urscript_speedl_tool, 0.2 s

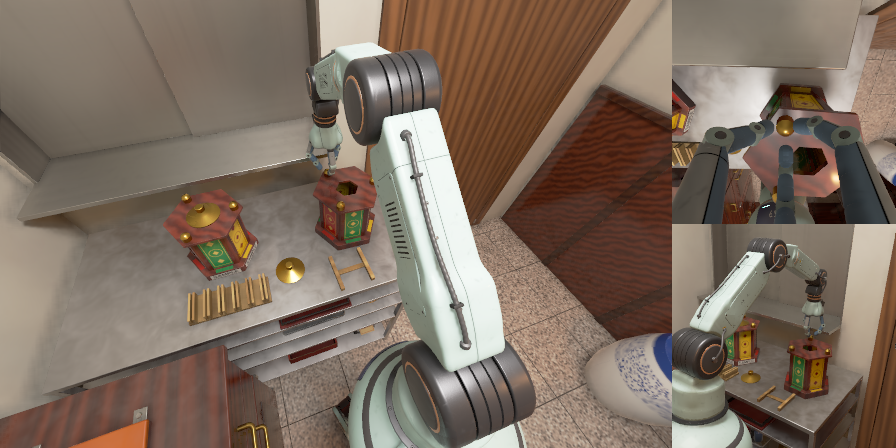R -28 533 652, 0 100 0, 99 0 -17, 28, tips 0 -21 146, 20 9 146, -18 13 146. Base. Head -34 51. Camera 756, 0 78 62, 100 0 0

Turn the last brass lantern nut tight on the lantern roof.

speedl(in_tool([-0.108, -0.029, -0.130, 0.00, 0.01, 0.04]), a=5)
rq_move(184)
set_thumb([0.000, -0.006, 0.004])
set_index([0.004, 0.009, 0.005])
set_middle([-0.004, -0.008, 0.004])
set_base([0.000, 0.000, 0.00])
set_head([0.00, 0.00])
